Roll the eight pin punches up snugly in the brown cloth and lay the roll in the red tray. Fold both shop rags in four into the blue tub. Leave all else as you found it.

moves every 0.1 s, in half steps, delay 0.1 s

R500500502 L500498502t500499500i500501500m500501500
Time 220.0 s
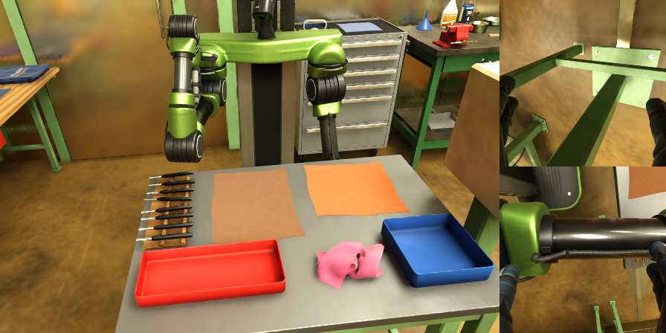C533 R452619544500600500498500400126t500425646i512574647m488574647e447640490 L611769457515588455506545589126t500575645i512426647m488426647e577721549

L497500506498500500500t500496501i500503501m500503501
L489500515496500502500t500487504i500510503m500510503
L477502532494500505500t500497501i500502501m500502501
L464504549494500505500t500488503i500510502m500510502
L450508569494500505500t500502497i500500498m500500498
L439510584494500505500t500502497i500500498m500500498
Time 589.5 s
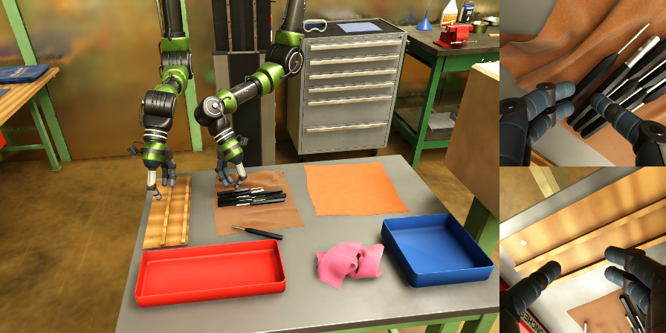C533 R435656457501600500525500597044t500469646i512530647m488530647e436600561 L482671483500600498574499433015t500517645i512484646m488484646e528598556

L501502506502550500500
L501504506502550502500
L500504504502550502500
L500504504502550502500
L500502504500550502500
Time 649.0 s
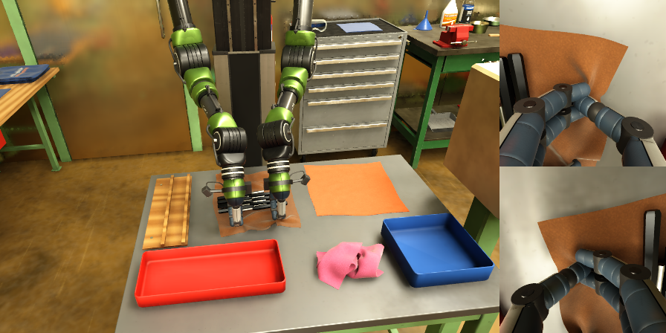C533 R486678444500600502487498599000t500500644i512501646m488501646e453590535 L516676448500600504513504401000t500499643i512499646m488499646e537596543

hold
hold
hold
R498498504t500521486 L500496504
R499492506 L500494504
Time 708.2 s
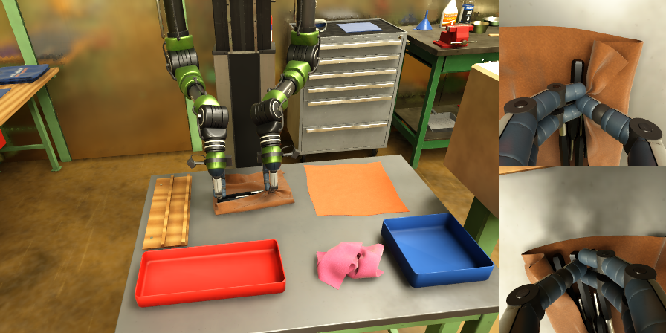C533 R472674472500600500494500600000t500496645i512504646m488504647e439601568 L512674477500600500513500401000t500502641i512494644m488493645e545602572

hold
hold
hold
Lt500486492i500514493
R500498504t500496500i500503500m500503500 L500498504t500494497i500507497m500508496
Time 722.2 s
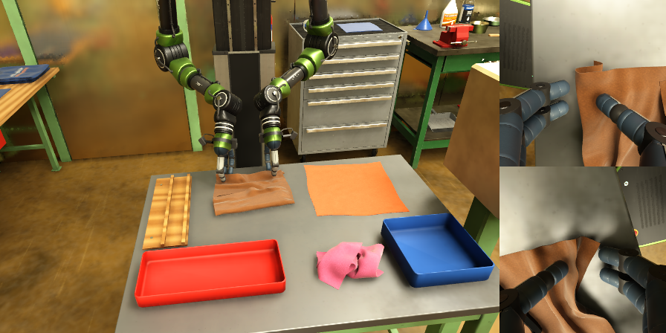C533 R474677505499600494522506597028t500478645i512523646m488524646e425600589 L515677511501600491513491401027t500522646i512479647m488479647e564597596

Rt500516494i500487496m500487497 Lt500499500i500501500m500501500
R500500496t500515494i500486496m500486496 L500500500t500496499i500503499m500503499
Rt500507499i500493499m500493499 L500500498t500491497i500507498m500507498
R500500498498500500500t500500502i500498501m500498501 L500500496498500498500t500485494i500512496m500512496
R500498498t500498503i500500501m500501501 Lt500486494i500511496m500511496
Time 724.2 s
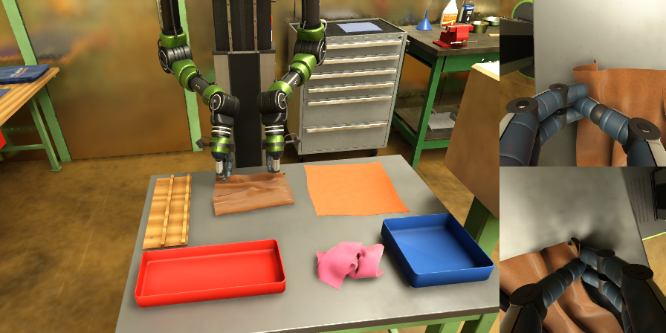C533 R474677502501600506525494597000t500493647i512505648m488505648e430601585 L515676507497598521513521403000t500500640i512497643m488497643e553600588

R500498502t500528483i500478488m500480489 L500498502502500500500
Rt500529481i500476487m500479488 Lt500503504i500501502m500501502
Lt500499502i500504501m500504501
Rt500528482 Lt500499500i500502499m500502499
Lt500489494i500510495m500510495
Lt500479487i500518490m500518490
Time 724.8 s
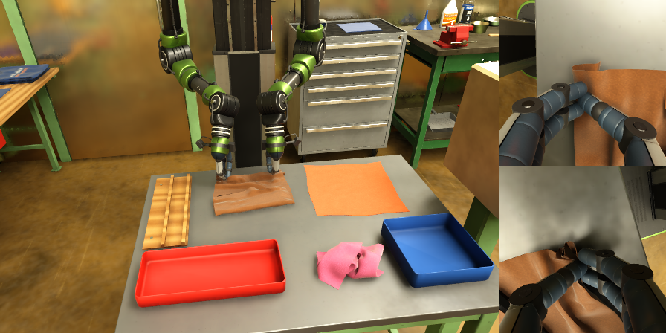C533 R474677502502600507525493597000t500496646i512504648m488504647e430601585 L515676507497597523513523404000t500504645i512496647m488496647e552600587

Lt500476484i500521488m500521488
Lt500478486i500520489m500520489
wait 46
R500498502500496500500i500477488 L500498502496500498500t500481488i500518490m500518490
R500496502500492502500t500521488i500483491m500485492 L498496500492500499500t500487492i500512493m500512493
R500492502500488502500t500504495i500498496m500498497 L498492500490500499500t500503500i500498499m500498499
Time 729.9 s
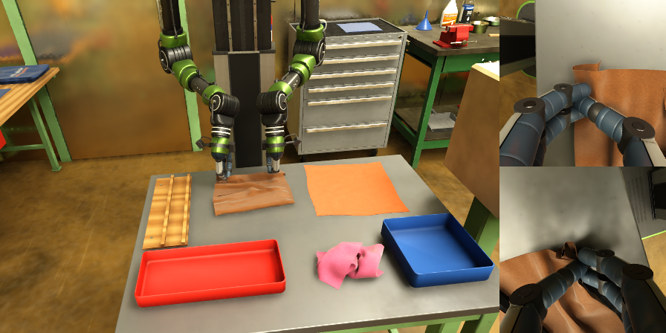C533 R474677502502600507525493597000t500496646i512504648m488504647e430601585 L515676507497597523513523404000t500499642i512499645m488499645e552600587

R502490502500488502500t500498499i500501499m500501500 L498490498490500499500t500508503i500494501m500494501
R502490502500488502500t500488500i500511499m500511500 L498488498490500499500t500516503i500487501m500487501
R502490500500488502500t500492501i500506500m500507501 L498490498488500499500t500509503i500494501m500494501
R502490498498488502500t500487500i500512500m500512500 L496490496490500499500t500513501i500489500m500489500
R502490496498488500500t500496500i500504500m500504500 L498492496492500499500t500504500i500496500m500496500
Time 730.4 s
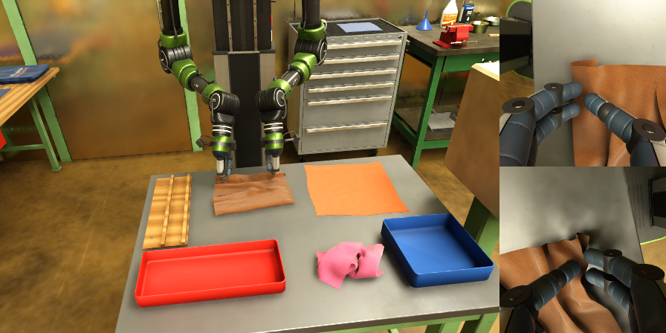C533 R474675502500600507517493598007t500487645i512511646m488511646e430601585 L515675506498599516513516402005t500511645i512489646m488489646e554600589

R503488494498490500500t500493500i500508500m500507500 L497494494494500499500t500509500i500491500m500491500
R505488492498490498500t500496500i500504500 L497494492494500499500t500504500i500496500m500496500
R505488490498490498500t500494500i500507500m500507500 L497494490492500499500t500507500i500493500m500493500
R507490487500490498500i500504500m500504500 L497494490t500503500i500496500m500496500
R505492488500490500500t500495500i500506500m500506500 L499496492494500501500t500506500i500493500m500493500
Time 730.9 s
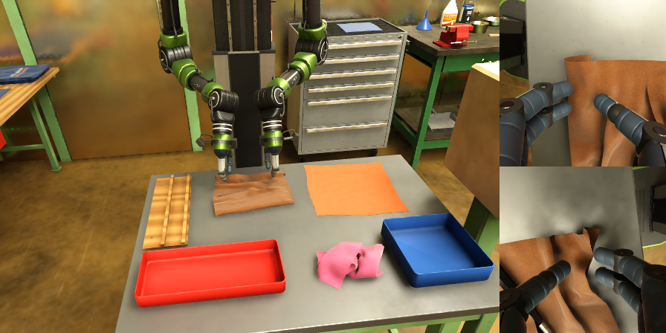C533 R475673500499600506509494599025t500478645i512520646m488520647e430601585 L514673504499599511513511401023t500521646i512481646m488481646e555600590

R505492488500490500500 L499496492494500499500t500504500i500496500m500496500
R503494492498490500500t500494500i500506500m500506500 L499496494492500499500t500506500i500494500m500494500
R503494494498490498500t500496500
L500498500t500503500
L500498500
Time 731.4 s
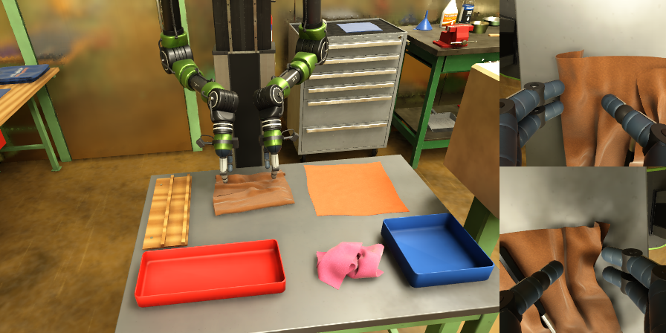C533 R476672498499600506502494600040t500471646i512528646m488528647e431601584 L514673503499600506513506401039t500529646i512473646m488473646e555600590

L500498500498500500500i500499500m500499500
hold
hold
hold
R500502498 L500504502
R499504494 L500508500
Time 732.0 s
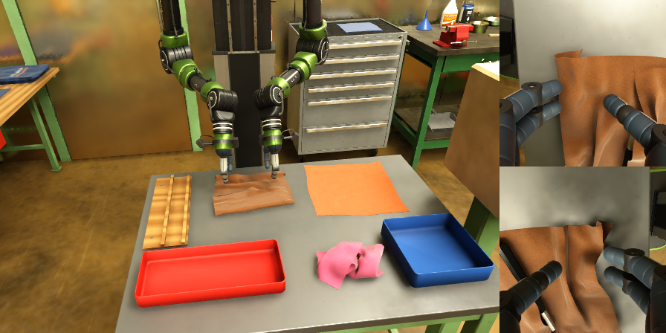C533 R476672497500600505501495600042t500470646i512529646m488529647e431601584 L514673502499600505513505401042t500530646i512471646m488471646e555600590

R499508486 L500512500
R500510482 L500516498
R500512480 L500518498
R501514484 L500518498
R501514488 L500514500
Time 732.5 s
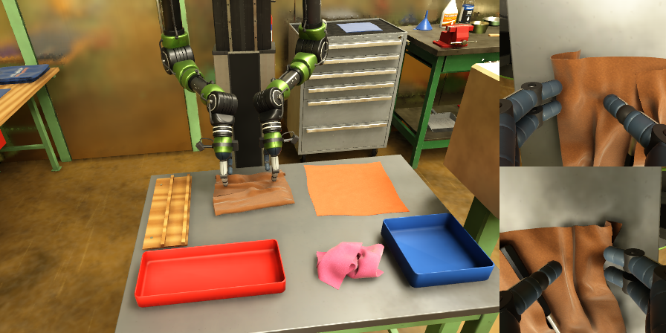C533 R476673495500600505501495600042t500470646i512529646m488529647e432601582 L514675502499600505513505401042t500530646i512471646m488471646e555600589

R500516496 L500510502
R500516498 L500506502
R500514500 L500506502
R500512502
R500510502 L500504502
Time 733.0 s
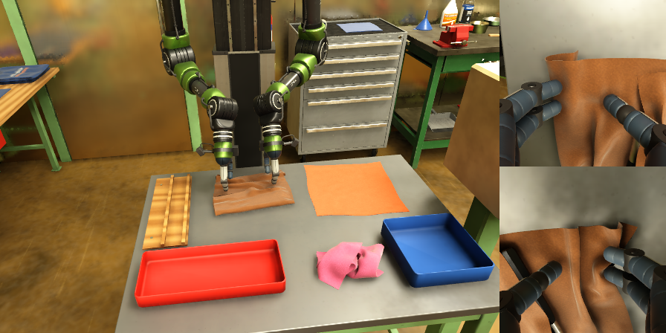C533 R476677493500600505501495600042t500470646i512529646m488529647e434601580 L514677502499600505513505401041t500530646i512471646m488471646e555600589

Lt500501500
hold
hold
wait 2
R500504502t500506499i500496499m500495499 L500504502t500494499i500505499m500505499
R500504500t500512497i500491498m500490498 L500504500t500487497i500510498m500510498
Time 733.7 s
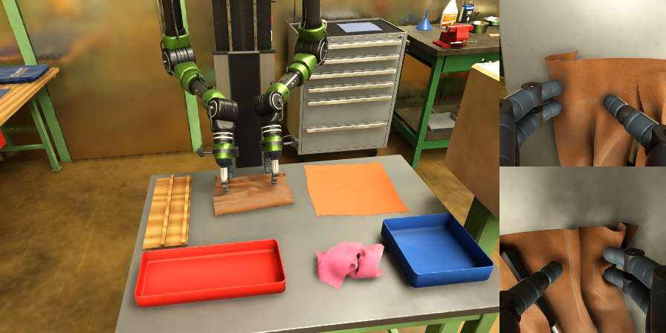C533 R476677493500600504501496600041t500471645i512529646m488529647e434601580 L514678501499600504514505401041t500529645i512471646m488471646e554600589

R500504498t500521493i500484496m500483496 Lt500479493i500516496m500516496
Rt500523491i500481495m500481494 L502502498t500478492i500518495m500518495
R500500498t500514495i500487497m500487496 Lt500487496i500512497m500512497
R500498498t500504500i500494499m500495499 L502498496t500498501i500504500m500504500
R500498498t500495504i500502502m500502502 Lt500505504i500497502m500497502
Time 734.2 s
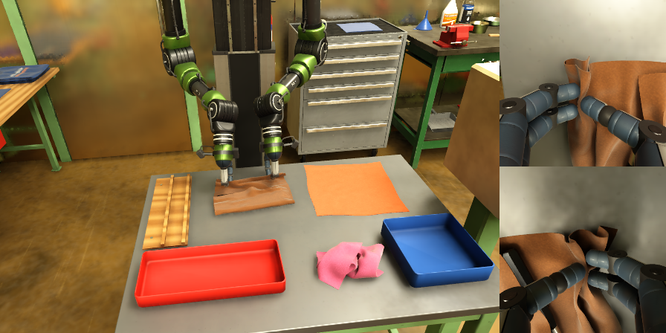C533 R476678492500600505501495600000t500495637i512510642m488509641e434602579 L514678501499600505513505401000t500505638i512490642m488490642e554600588

R500498496t500488506i500509504m500508504 L500498496t500511505i500492503m500492503
Rt500484506i500512504m500512504 Lt500515505i500489503m500489503
R500500496t500489504i500508503m500508503 L500498496t500510504i500493503m500493503
Rt500493503 Lt500506503
R498502498 L500502496i500498501m500498501
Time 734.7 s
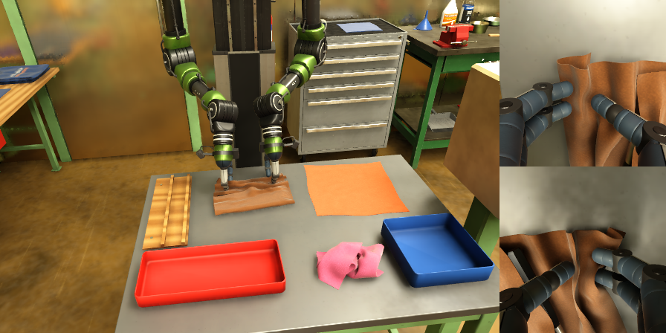C533 R476678491500600505501495600019t500482644i512519646m488519646e434602579 L514678500499600505513505401020t500518644i512481646m488481646e554600588

R498502498t500504499i500495499m500496499 L500502496t500494498i500506498m500505498
R498504496t500512496i500489497m500490497 Lt500487495i500512496m500512496
R500504496t500520491i500483494m500483494 L500502496t500481491i500516494m500517494
R500500496t500520490i500483493m500483493 L500500496t500483492i500515495m500515495
R500498496t500512495i500489496m500488496 Lt500490496i500509497m500509497
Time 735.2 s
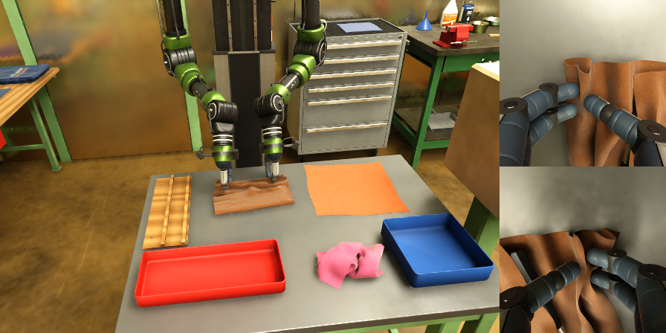C533 R476678490500600505501495600000t500493641i512510644m488510644e435602578 L514678499499600505513505401000t500507640i512490643m488490643e553600587

R500498498 L502498498t500491496i500509497m500508497
R500498496t500511495i500490496m500488496 L502498498t500488494i500511496m500511496
R499498494t500513494i500488495m500487495 L501500494t500487493i500512495
R499500492 L501500494t500486493i500512495m500512495
R499500494t500514493i500488495m500486494 L501500494i500512495
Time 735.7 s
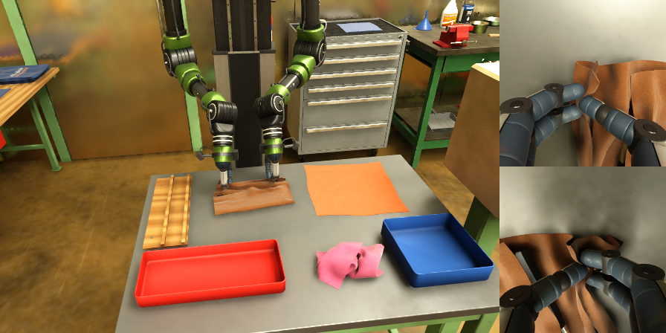C533 R476678489500600505501495600000t500496640i512507643m488508644e435602577 L514678498499600505513505401000t500505640i512493643m488493643e553601586

Ri500487494 Lm500512495
R500498500m500485493 Lt500485492i500513494
Rt500515492
Lm500513494
Ri500486494 L500500500
hold
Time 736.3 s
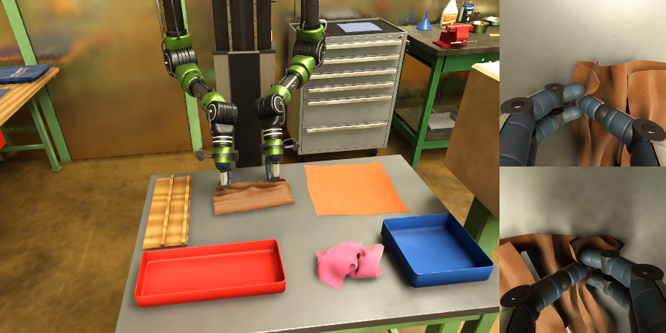C533 R476678488500600505501495600000t500496641i512507644m488508644e436602577 L515678497499600505513505401000t500505641i512493644m488493644e552601586

hold
hold
R500496502i500486493 L500496502
R500492502 L500492502
R500486500500498500500 L500486500
R500482500 L500480498
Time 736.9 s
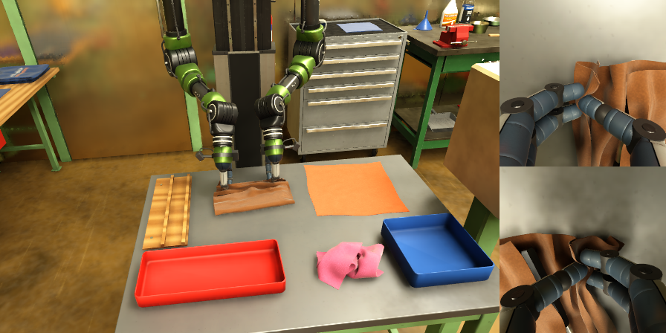C533 R476678488500600505501495600000t500496641i512506644m488508644e436602577 L515678497499600505513505401000t500505641i512493644m488493644e552601586

R500476500 L502476496
R500474500500498500500 L501472494
R502472498 L501472494
R502474498 L499474494
R502474496500498500500 L501476492
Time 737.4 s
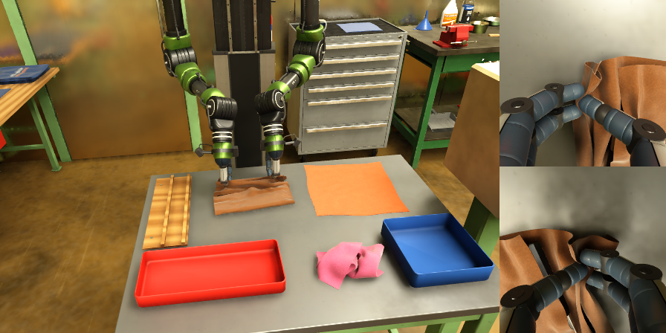C533 R476674488499600505499495600000t500496641i512506644m488508644e435602577 L515673496499600505513505401000t500505641i512493644m488493644e552601586

R501476494 L501476490
R501476488500496500500 L503476486
R501476486500496500500 L502476482
R501476484500496500500 L502476480
R500478482500496500500 L502478480
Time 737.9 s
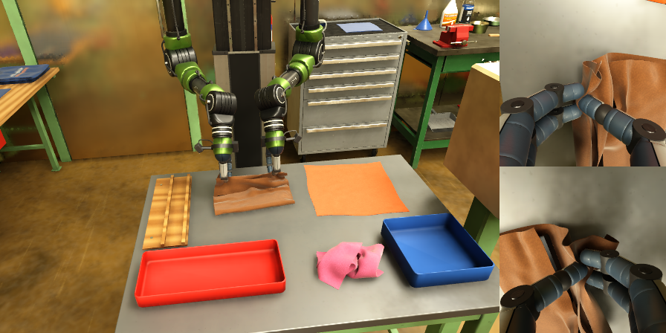C533 R477669486499600505498495600000t500496641i512506644m488508644e436602576 L515669493499600505513505401000t500505641i512493644m488493644e551601585

R502478482500496500500 L502480482
R503480484500496500500 L503482484
R503484488500496500500m500484493 L501484488
R501490492 L501488492
R500494496
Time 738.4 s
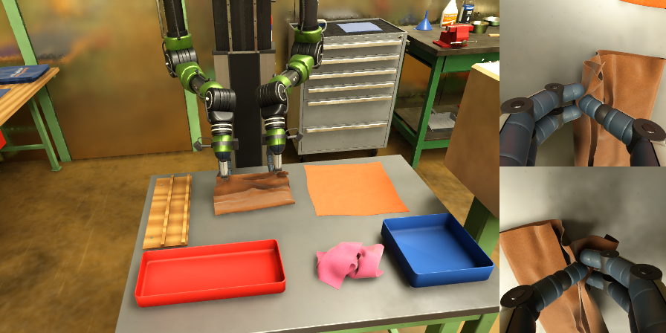C533 R477665482499600505495495600000t500496641i512506644m488508644e437602574 L516665489499600505513505401000t500505641i512493644m488493644e550601582

R500496498t500516491
hold
hold
hold
R500498498498498500500 L500498498498500500500
